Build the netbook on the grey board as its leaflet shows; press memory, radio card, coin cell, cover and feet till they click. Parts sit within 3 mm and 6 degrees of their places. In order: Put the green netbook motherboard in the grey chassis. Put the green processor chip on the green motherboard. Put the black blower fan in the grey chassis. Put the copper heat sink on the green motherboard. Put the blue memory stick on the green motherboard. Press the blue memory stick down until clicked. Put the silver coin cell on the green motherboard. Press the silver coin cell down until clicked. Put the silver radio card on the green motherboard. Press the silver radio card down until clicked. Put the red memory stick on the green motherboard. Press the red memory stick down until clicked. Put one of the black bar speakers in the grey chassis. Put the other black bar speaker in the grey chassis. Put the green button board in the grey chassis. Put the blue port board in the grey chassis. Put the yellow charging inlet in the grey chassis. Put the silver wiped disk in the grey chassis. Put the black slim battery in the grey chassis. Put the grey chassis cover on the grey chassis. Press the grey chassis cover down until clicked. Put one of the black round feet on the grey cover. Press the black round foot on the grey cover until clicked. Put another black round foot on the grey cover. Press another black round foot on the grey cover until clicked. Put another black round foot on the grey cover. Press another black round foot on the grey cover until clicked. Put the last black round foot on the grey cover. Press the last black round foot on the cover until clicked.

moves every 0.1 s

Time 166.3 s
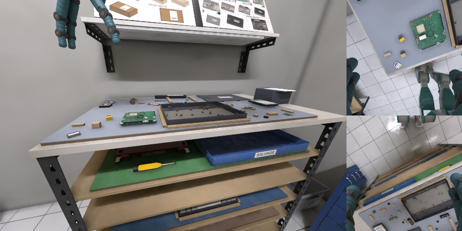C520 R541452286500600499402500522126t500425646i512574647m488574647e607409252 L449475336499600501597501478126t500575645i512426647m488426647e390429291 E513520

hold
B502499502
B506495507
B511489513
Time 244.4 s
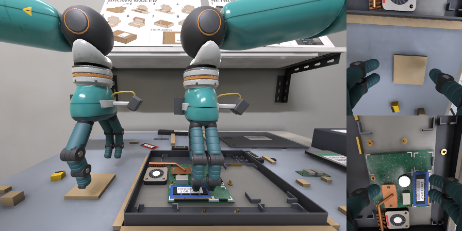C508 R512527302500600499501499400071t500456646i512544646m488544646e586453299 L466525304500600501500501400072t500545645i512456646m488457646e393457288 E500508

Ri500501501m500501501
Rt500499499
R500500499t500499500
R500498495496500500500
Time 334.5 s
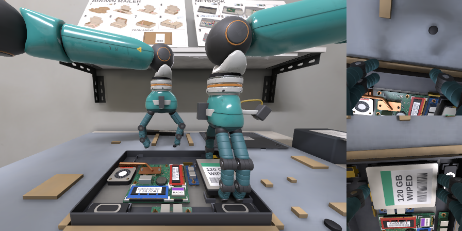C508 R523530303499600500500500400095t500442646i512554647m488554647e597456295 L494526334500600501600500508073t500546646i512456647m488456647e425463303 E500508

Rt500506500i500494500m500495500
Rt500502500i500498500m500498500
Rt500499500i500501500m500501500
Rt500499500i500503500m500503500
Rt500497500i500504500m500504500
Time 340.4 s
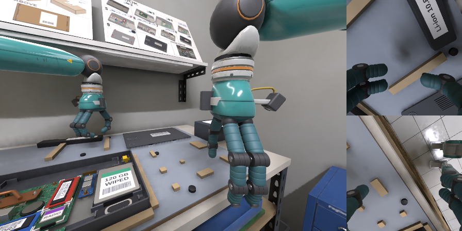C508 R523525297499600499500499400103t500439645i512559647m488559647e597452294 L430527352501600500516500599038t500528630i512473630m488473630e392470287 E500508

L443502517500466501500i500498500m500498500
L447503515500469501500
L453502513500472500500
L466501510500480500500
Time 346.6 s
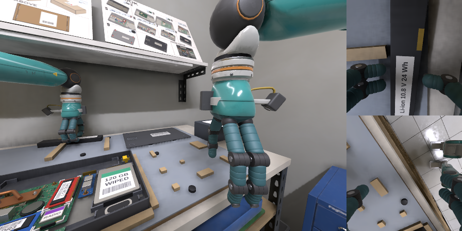C508 R523525297499600499500499400103t500439645i512559647m488559647e597452294 L406534360500600501465499594046t500532629i512469631m488469631e391473286 E500508

Lt500493500i500505500m500505500
Li500505500m500505500
Li500505500m500505500
Lt500502500i500505500m500505500
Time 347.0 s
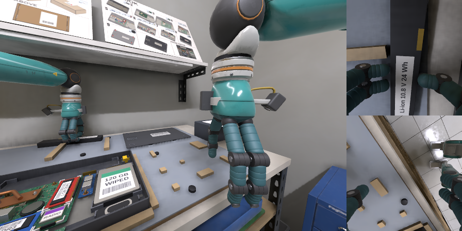C508 R523525297499600499500499400103t500439645i512559647m488559647e597452294 L406534360500600501465499594035t500526630i512474631m488474631e391473286 E500508

L500500500499500500500t500503500i500505500m500505500
Lt500501500i500501500m500501500
Lt500496498i500503498m500502498
Lt500497499i500501499m500501499
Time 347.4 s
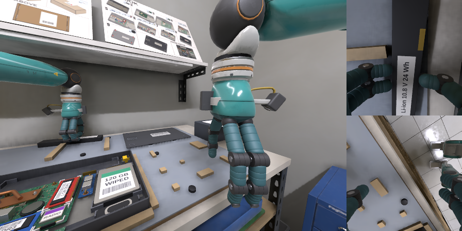C508 R523525297499600499500499400103t500439645i512559647m488559647e597452294 L406534360500600500465500594032t500526629i512477630m488477630e391473287 E500508

Lt500496499i500503499m500503499
L500500500
L500498500
L500494500t500497499i500503499
L500488500t500496499
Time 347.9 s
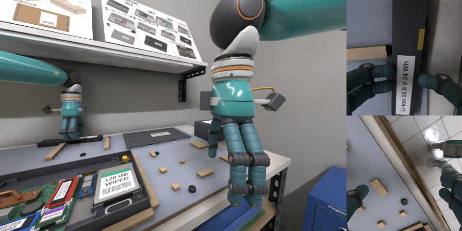C508 R523525297499600499500499400103t500439645i512559647m488559647e597452294 L406533360500600500465500594031t500526629i512478630m488478630e391472287 E500508

L500482500i500504499m500503499
L500484500t500496499m500503499
L500488500t500498501i500502501m500502501
L500494500t500497501i500503501m500504501
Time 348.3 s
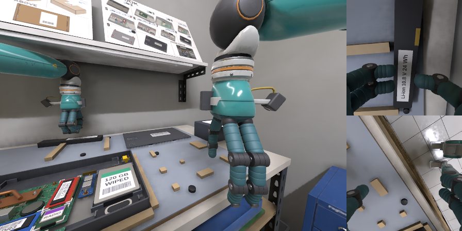C508 R523525297499600499500499400103t500439645i512559647m488559647e597452294 L406527360500600500465500594022t500521628i512482629m488481629e391470287 E500508

Lt500497501i500504501
Lt500496501i500504501m500504501
Lt500496500i500505500m500505500
Lt500496500i500505500m500505500
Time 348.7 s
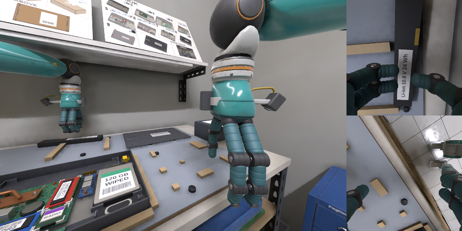C508 R523525297499600499500499400103t500439645i512559647m488559647e597452294 L406526360500600500465500594014t500517630i512486631m488486631e391469287 E500508

L500500500t500496500i500505500m500505500
Lt500496500i500505500m500505500
Lt500496500i500505500m500505500
Lt500496500i500505500m500505500
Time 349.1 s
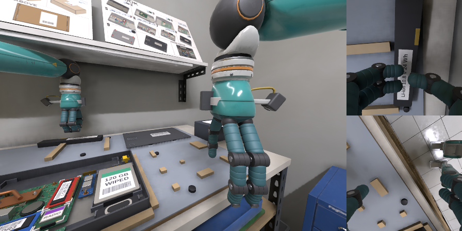C508 R523525297499600499500499400103t500439645i512559647m488559647e597452294 L406526360500600500465500594004t500513630i512492631m488491631e391469287 E500508

Lt500508500i500488500m500489500
Lt500518500i500478500m500479500
Lt500520500i500477500m500477500
hold
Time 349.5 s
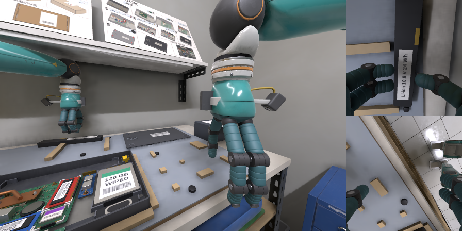C508 R523525297499600499500499400103t500439645i512559647m488559647e597452294 L406526360500600500465500594033t500526630i512476631m488476631e391469287 E500508

hold
hold
hold
hold
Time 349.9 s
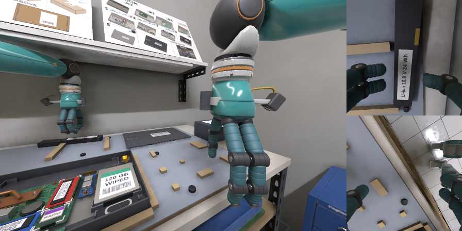C508 R523525297499600499500499400103t500439645i512559647m488559647e597452294 L406526360500600500465500594046t500532630i512469631m488469631e391469287 E500508

L500505500
L500510500
L500516501
L500519501
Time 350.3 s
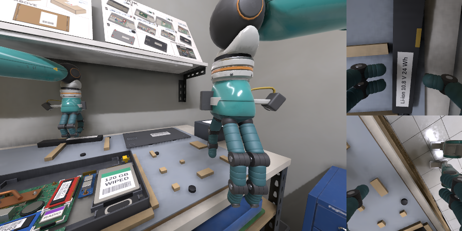C508 R523525297499600499500499400103t500439645i512559647m488559647e597452294 L406531360500600500465500594046t500532630i512469631m488469631e391471287 E500508

L500516500501501500500
L500510500
L500505500
L500502500
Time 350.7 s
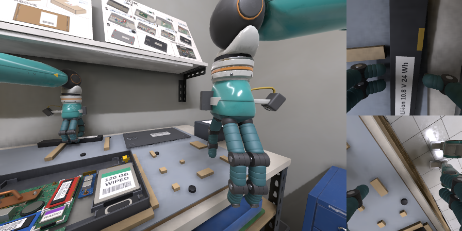C508 R523525297499600499500499400103t500439645i512559647m488559647e597452294 L406535360500600500465499594046t500532630i512469631m488469631e391473287 E500508

hold
Lt500497500i500504500m500504500
Li500505500m500505500
Lt500497500i500505500m500505500
Lt500494500i500505500m500505500
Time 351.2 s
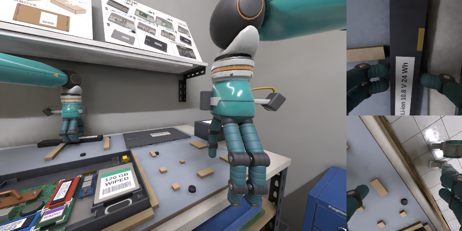C508 R523525297499600499500499400103t500439645i512559647m488559647e597452294 L406535360500600501465499594038t500529630i512474631m488473631e391473287 E500508

Li500505500m500505500
Li500505500m500505500
Lt500500499i500502499m500502499
Lt500495496i500506497m500505497
Lt500489494i500509495m500509495
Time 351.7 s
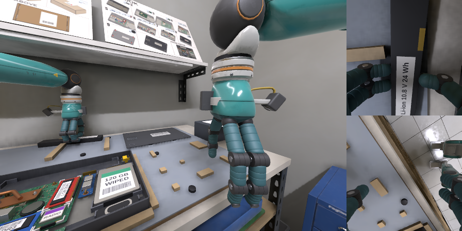C508 R523525297499600499500499400103t500439645i512559647m488559647e597452294 L406535360500600501465499594033t500527630i512476631m488476631e391473287 E500508

Lt500488494i500510495m500510495
Lt500487495i500511496m500511496
hold
L500499500
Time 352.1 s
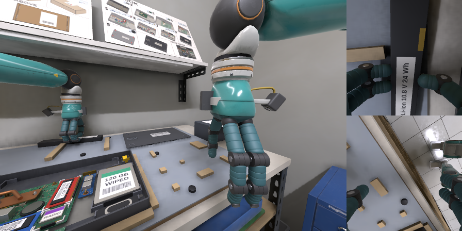C508 R523525297499600499500499400103t500439645i512559647m488559647e597452294 L406535360500600501465499594031t500526629i512477630m488477630e391473287 E500508

L500497500
L500493500
L500487500
L500482500
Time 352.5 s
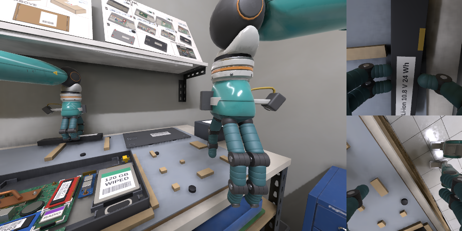C508 R523525297499600499500499400103t500439645i512559647m488559647e597452294 L406533360500600501465499594031t500526629i512478630m488478630e391472286 E500508

L500482500
L500487500
L500493500
hold
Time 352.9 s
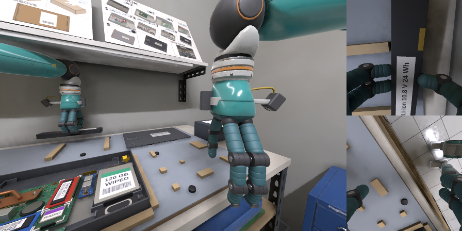C508 R523525297499600499500499400103t500439645i512559647m488559647e597452294 L406527361500600501465499594031t500526629i512478630m488478630e391470286 E500508

hold
hold
L503499496500505500500
L506499492499513500500
L510500485499525500500
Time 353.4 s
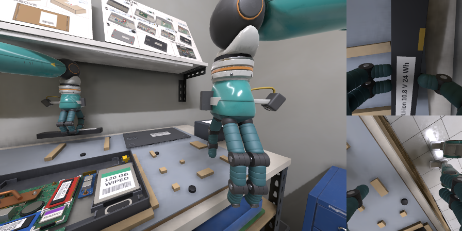C508 R523525297499600499500499400103t500439645i512559647m488559647e597452294 L407527359500600500474500596031t500526629i512478630m488478630e390470286 E500508

L515500478500536499500
L519499473500544499500
L520499471500548499500
L520499471500549499500
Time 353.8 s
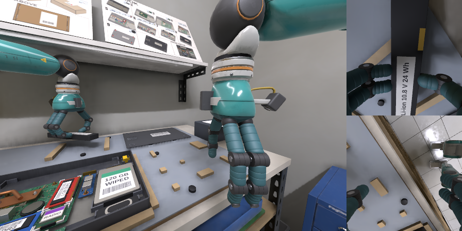C508 R523525297499600499500499400103t500439645i512559647m488559647e597452294 L415527348501600500534500594031t500526629i512478630m488478630e383469280 E500508

L520500471499549499500
L521500471499550499500
L521500470500550498500
L520499471500549498500
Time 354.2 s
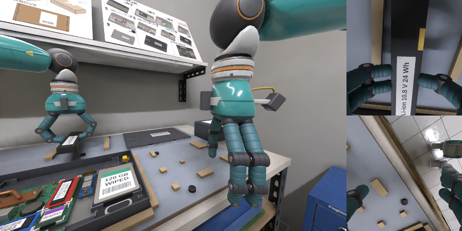C508 R523525297499600499500499400103t500439645i512559647m488559647e597452294 L423527336502600499588499547031t500526629i512478630m488478630e379468275 E500508

L520499470500549498500
L520499471500549499500e495495494
L520499471500550498500e496495495
L520499471500549498500e496498495
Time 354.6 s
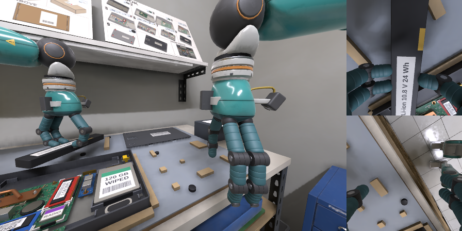C508 R523525297499600499500499400103t500439645i512559647m488559647e597452294 L432526323502600498597497475031t500526630i512478630m488478630e377467272 E500508

L520500471501549498500e496499495
L519500473501546498500
L517501476500541498500
L512503483500529498500
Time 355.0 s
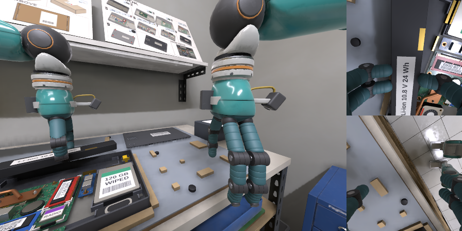C508 R523525297499600499500499400103t500439645i512559647m488559647e597452294 L440526312503600498560496420031t500526630i512478630m488478630e376467271 E500508

L507505490500517499500
L503503496500507500500
L501501499499502500500
hold
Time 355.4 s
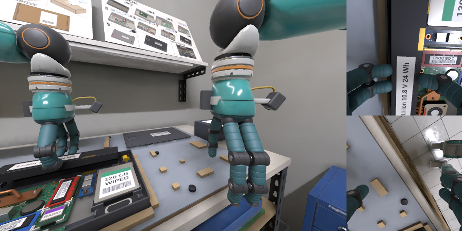C508 R523525297499600499500499400103t500439645i512559647m488559647e597452294 L442528309503600497547496412031t500526630i512478630m488478630e376468271 E500508

L500499500
L500500500t500488494i500510496m500509497
L499505500t500489495i500509497m500508498
L497509501t500490495i500508497m500507498
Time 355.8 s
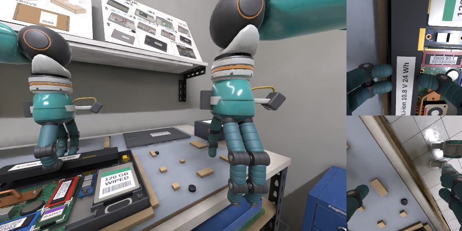C508 R523525297499600499500499400103t500439645i512559647m488559647e597452294 L442529309503600497547495412031t500526630i512478630m488478630e376468271 E500508

L498507501
Lt500491496i500508497m500506498
Li500507497
hold
Lt500493497i500505498m500505499
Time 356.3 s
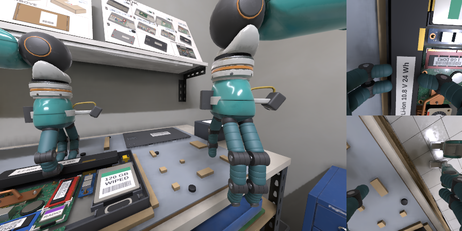C508 R523525297499600499500499400103t500439645i512559647m488559647e597452294 L441531309503600497547495412031t500526630i512477631m488477631e376469271 E500508

Lt500498499i500502499m500502499
Lt500501500i500499500m500499500
Lt500502500i500498500m500498500
Lt500504500i500494500m500494500
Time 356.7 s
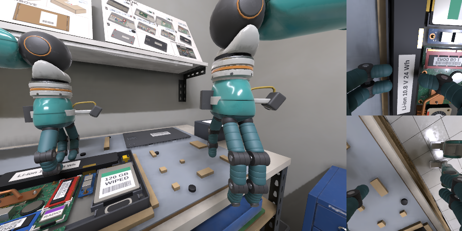C508 R523525297499600499500499400103t500439645i512559647m488559647e597452294 L441531309503600497547495412034t500527630i512476631m488476631e376469271 E500508

Li500495500
hold
hold
hold
L500497500
